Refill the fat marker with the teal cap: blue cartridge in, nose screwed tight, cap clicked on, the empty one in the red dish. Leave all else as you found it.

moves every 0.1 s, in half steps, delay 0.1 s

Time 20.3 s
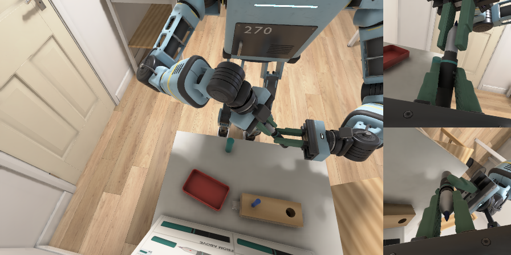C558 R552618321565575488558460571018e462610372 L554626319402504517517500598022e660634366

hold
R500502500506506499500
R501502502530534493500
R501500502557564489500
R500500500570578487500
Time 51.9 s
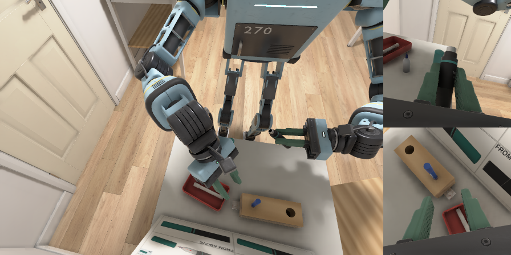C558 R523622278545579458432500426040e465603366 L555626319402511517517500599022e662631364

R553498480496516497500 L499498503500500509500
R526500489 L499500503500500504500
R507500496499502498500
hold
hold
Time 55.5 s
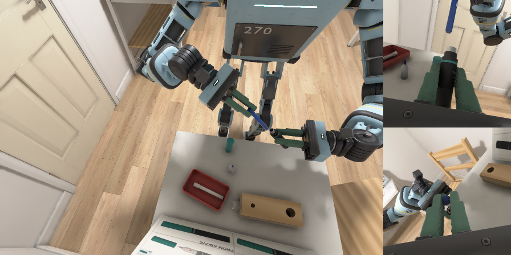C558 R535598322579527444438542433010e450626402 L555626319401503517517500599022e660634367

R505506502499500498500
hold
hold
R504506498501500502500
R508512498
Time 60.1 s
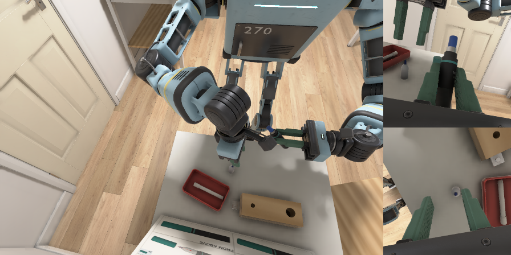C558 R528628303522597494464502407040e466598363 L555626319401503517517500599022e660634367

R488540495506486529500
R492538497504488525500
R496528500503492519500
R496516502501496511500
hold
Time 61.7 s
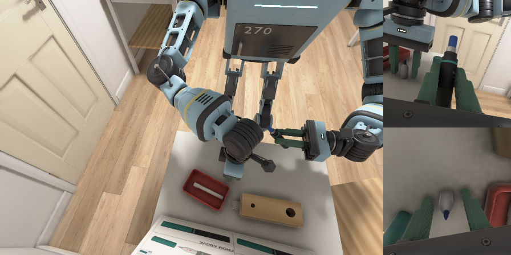C558 R525651302500600500475500403040e474601360 L555626319401503517517500599022e660634367

R500500500500500500460
hold
hold
hold
R500496500
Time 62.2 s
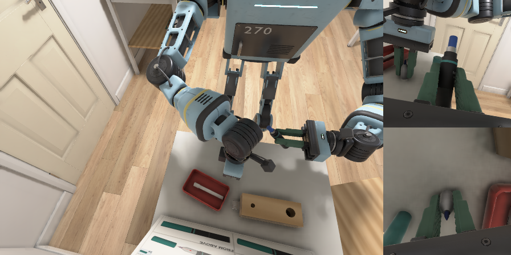C558 R525651302500600500474500403017e474601360 L555626319401503517517500599022e660634367

R500472500
R503444501499500498500
R513424511498500488500
R524418524496500475500
R528428533494500467500
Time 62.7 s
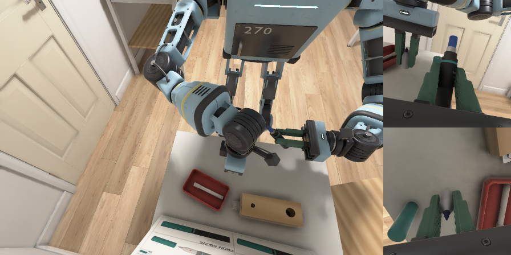C558 R527640303504600499475500403017e472597360 L555626319401503517517500599022e660634367

R532442535495500464500
R533448537496500462500
R534448534494500463500
R534448534494500463500
R534448536494498463500
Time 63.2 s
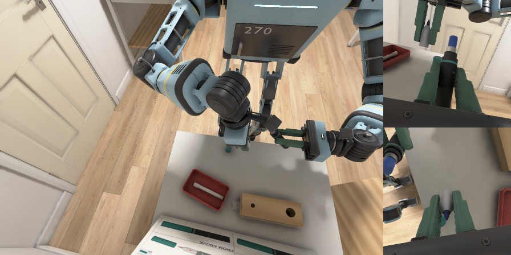C558 R535623312537593493475503403017e462600366 L555626319401503517517500599022e660634367

R533448537494498463500e485530528
R533454533495500464500
R535480520496500475500
R536508508497500486500
R523512501
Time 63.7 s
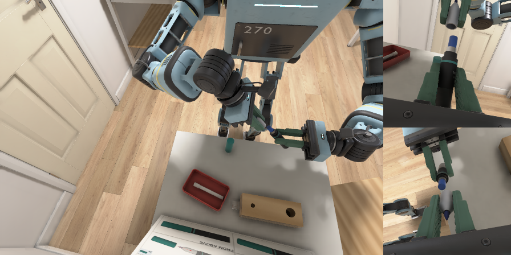C558 R544611321564576489476506403017e459607373 L555626319401503517517500599022e660634367

hold
R500500500
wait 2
R501504502
R503508501501500497500
R508512498
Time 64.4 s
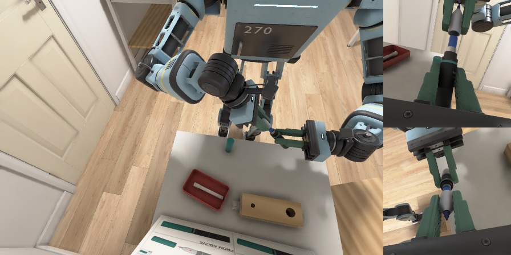C558 R547613321566575488477506403017e460609373 L555626319401503517517500599022e660634367

R512516498
R515518499
R514516497498498501500
R512512498490488503500
R508510498478474505500
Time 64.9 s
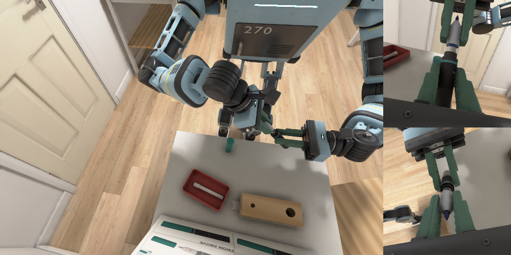C558 R550617321566574489477506403017e462611373 L555626319401503517517500599022e660634367

R506506499456450507500
R504502500438428510500
R504502503429420512500
R500504504428418513500
R499504503426416514500
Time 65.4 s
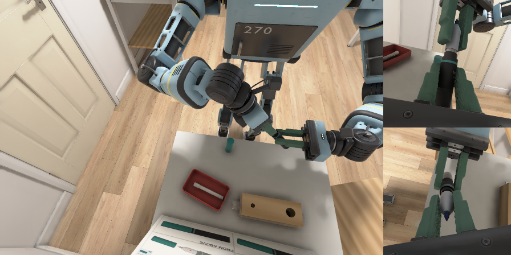C558 R552618320566574489526463411018e462610373 L555626319401503516516501599022e661634367

R500504500426418514500
R500502500426418514500
R500502500429418514500
R502502499429418514500
R503502501426416514500
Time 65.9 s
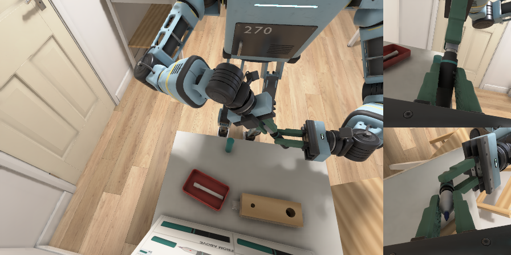C558 R551618320566574488574433492018e460607372 L555626319401504516516501599022e661634367

R501502502426418514500
R499502503432424513500
R498502501457452509500
R500502500484482504500
hold
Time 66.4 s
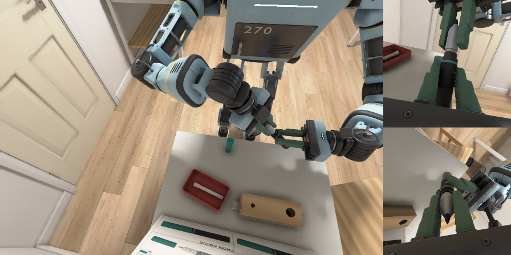C558 R551618321566574488558460571017e458606372 L555626319401503516516500599022e661634367

hold
R500502500527530495500
R500502500554560490500
R499502498564572489500
R499502498566576488500
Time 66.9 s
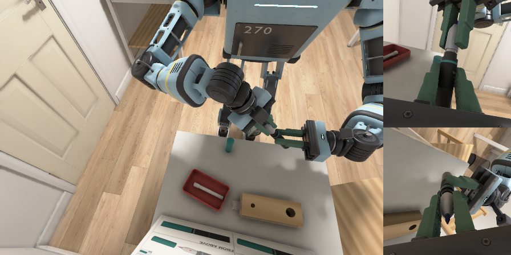C558 R552618321566574488568447550017e459606372 L555626319401503517517499599022e660634367

R499502498568576487500
R499502498568576487500
R500502500566576488500
R500502500566576488500
R499504498568576487500
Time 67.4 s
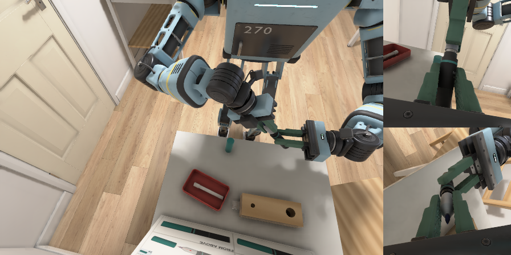C558 R552618321566574488566436461017e460608372 L555626319401504516516499599022e661633367

R499504498568576487500
R499504498568576487500e510516502
R500504500568574487500
R500504500568574487500
R498502501566576488500
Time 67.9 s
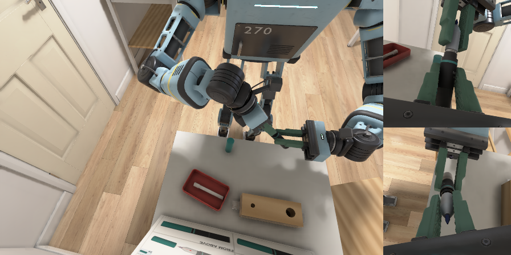C558 R552618321566574489509477403017e462611373 L555627319401504517517499599022e661634366

R498504501568576487500
R498504501568574487500
R500504500568574487500
R500504500568576487500
R501504502568576487500
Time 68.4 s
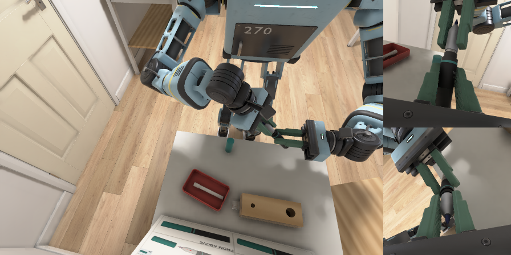C558 R552618320566574488445537425017e464613373 L555626319402505517517500599022e661633366

R499504503568576487500e514518506
R499504503571578488500
R499502503572580487500
R498502501572580487500
R496500502574580486500
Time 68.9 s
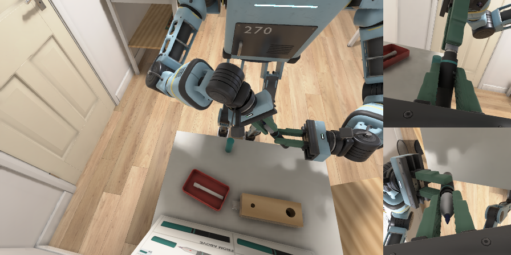C558 R552618320566574488427567512017e467617374 L555626319402504518518500598022e660633366

R496498502574582486500
R497498504572582487500
R497498504572582487500
R496498502571580486500
R496496500571580486500e522518502
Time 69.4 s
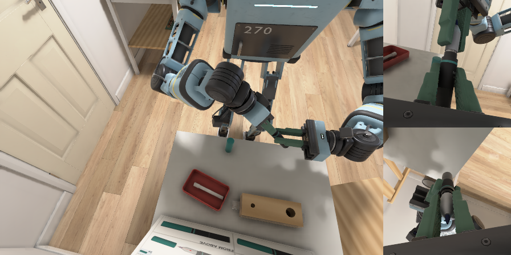C558 R551618321566574488477535591017e471620374 L555626319402503518518500598022e660634366

R496496500568576487500
R496496500543548491500
R496496500516518496500
hold
hold
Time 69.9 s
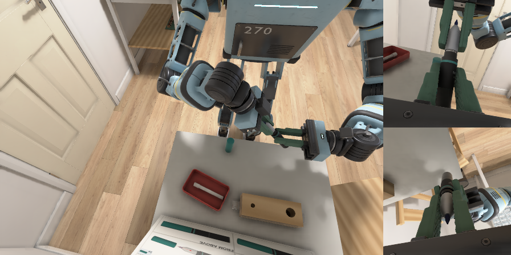C558 R551618321566574488528491596017e475623375 L554626319401503517517500599022e660634366

R496496500502500499512
hold
R497496499500500500500
R500500500
R501500502496494500500
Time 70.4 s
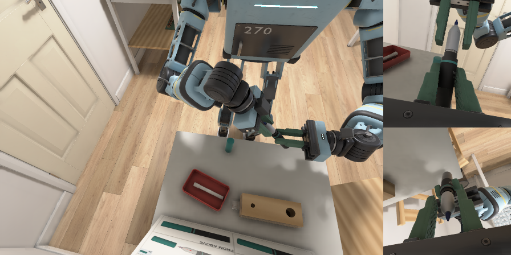C558 R550617321566574488528490596029e474623375 L555626319401503517517500599022e660634367

R500500500471466504500
R500500500444436509500
R500502500430422513500
R500500500428420513500
R500500500429420512500
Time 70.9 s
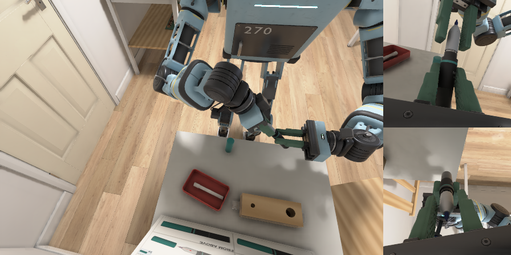C558 R551618321566574488488526596029e471621374 L555626319401503517517500599022e660634367

R500500500429420512500
R500500500428420513500
R500500500428420513500
R502500499428420513500
R500500500430420513500
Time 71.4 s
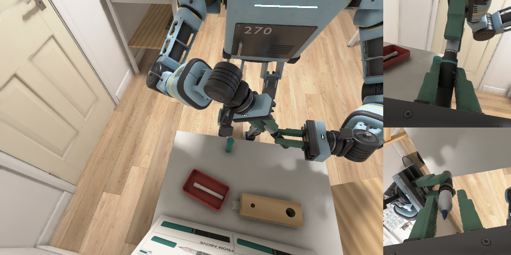C558 R551618321567574488431567527029e467617374 L555626319401503517517500599022e660634367

R500500500430420513500
R500500500429420512500
R500502500428420513500
R500502500428420513500
R500500500429418512500
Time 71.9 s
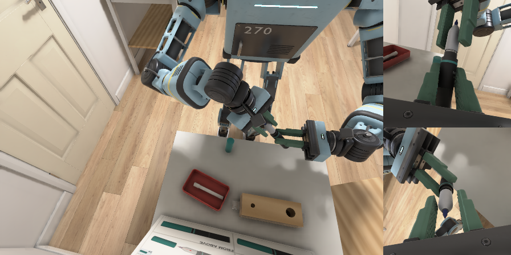C558 R551618321566574488440543432029e464613373 L555626319401503517517500599022e660634367

R500500500429418512500
R500500500429420512500
R500500500428420513500
R502500499428420513500
R502500499428420513500
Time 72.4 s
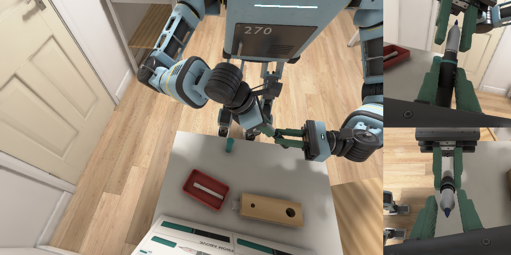C558 R551618321566574489508478403029e461611373 L555626319401503517517500599022e660634367

R500500500430420513500
R500500500430420513500
R500500500428420513500
R500502500428420513500
R500500500430420513500
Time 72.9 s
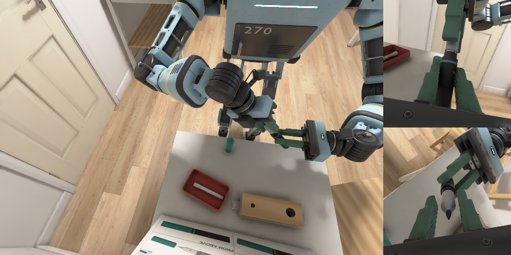C558 R551618321566574488568434467029e460608372 L555626319401503517517500599022e660634367

R500500500430420513500
R500500500428418513500
R500500500434424512500
R500500500459454508500
R500500500486484503500
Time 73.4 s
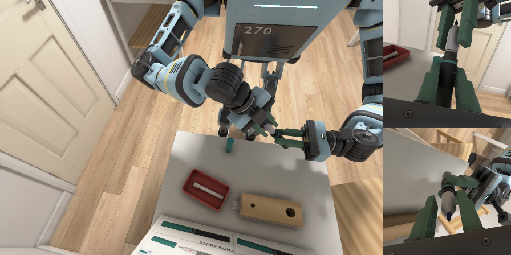C558 R551618321566574488563453562029e458606372 L555626319401503517517500599022e660634367

hold
hold
R503498496500502500500
R506498495498502501471
hold
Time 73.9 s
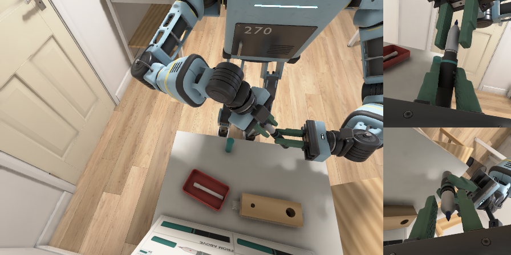C558 R551618320566574488560458569029e458606372 L555626319401503517517500599022e660634367

hold
hold
R500500500506506499500
R500500500530534493500
R500500500555564489500
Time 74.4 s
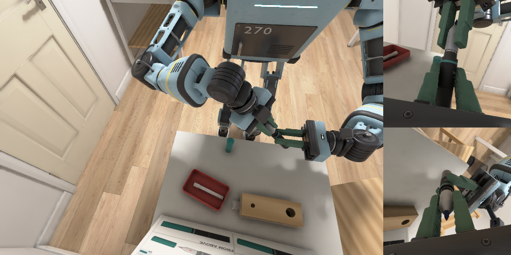C558 R552618320566574488563455563017e459605371 L555626319401503517517500599022e660634367

R500500500568578487500e510514502
R500500500571580486500
R502500499571580486500
R502500499571582486500
R503498501570582484500
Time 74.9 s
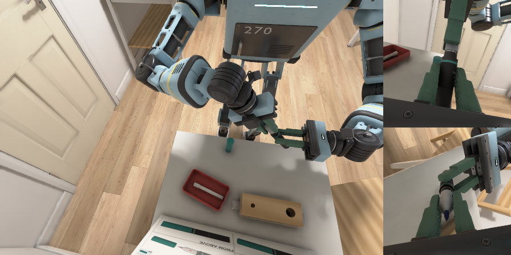C558 R552618320565575488570435471017e461608372 L555626319401503517517500599022e660634367

R501498502569580485500
R503498501569580485500
R502498499570582484500
R502498499570582484500
R502498499569582485500
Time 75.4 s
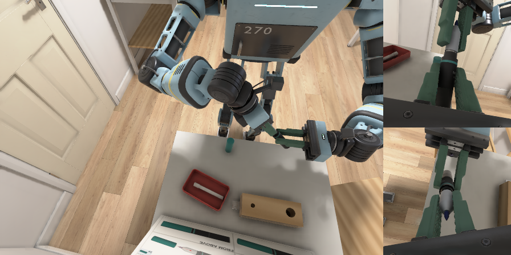C558 R552618320565575488511476404017e463611372 L555626319401503517517500599022e661634367

R502498499569582485500
R504498498569582485500
R503498496569582485500
R501498497569584485500e516520505
R501498497569584485500
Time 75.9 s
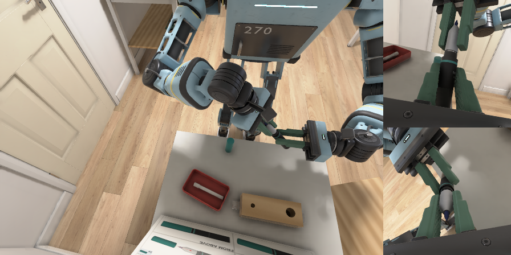C558 R552618320565575489442540429017e465613372 L555626319401503516516500599022e660634367

R501498497569584485500
R500498496569582485500
R500500496567582486500
R500500496568584487500
R500500496570584487500
